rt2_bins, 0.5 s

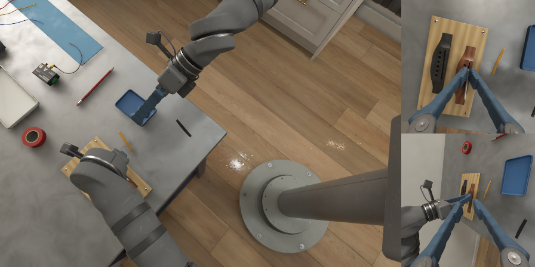R 677 -2 170, 53 58 -62, -1 -73 -69, 26. L 743 133 38, 29 -12 -95, -39 -92 0, 2. Camera 475 172 735, 8 -28 -96, -96 -28 0

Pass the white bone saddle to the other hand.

0 128 128 128 128 128 128 202 134 126 126 128 128 128 255
